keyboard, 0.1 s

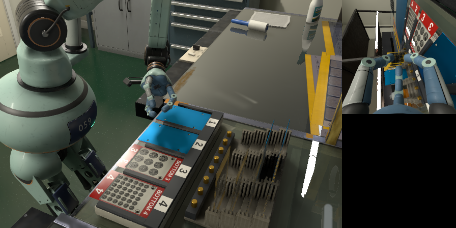R -36 513 777, 5 20 -98, 49 85 20, 26, tips 0 -21 147, 18 11 146, -18 10 146. Base. Camera 1428, 0 57 82, 100 -1 0

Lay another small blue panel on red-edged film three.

> d21 r12 s12 i2 e3 l4 x1
